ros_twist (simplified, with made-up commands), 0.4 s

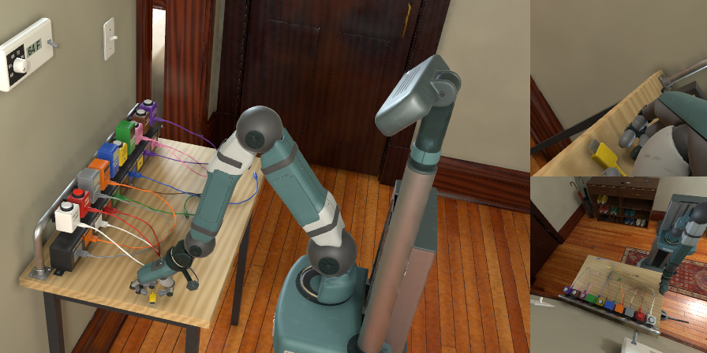R 486 7 11, 3 -17 -98, 97 23 -1, 15, tips 17 26 106, 17 68 107, 6 44 75. Base. Camera 61 1162 1216, 12 -83 -55, -97 -22 11

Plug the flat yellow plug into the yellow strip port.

twist: {linear: {x: 0.000, y: 0.000, z: -0.028}, angular: {x: 0.00, y: 0.00, z: 0.00}}
gripper: {position: 0.016}
thumb: {thumb_x: 0.000, thumb_y: 0.000, thumb_z: 0.000}
index: {index_x: 0.000, index_y: 0.000, index_z: 0.000}
middle: {middle_x: 0.000, middle_y: 0.000, middle_z: 0.000}
cmd_vel: {linear: {x: 0.000, y: 0.000}, angular: {z: 0.000}}
